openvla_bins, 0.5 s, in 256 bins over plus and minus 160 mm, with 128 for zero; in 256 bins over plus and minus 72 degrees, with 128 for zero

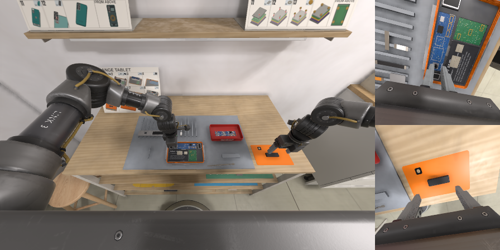R 471 134 642, 0 62 79, 100 -1 0, 86. L -69 114 714, 10 61 79, 1 79 -61, 17. Base. Head 0 52. Camera 669, 0 -61 -79

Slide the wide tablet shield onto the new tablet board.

128 128 128 128 128 128 198 110 138 99 128 180 88 33 128 128 128 128 128
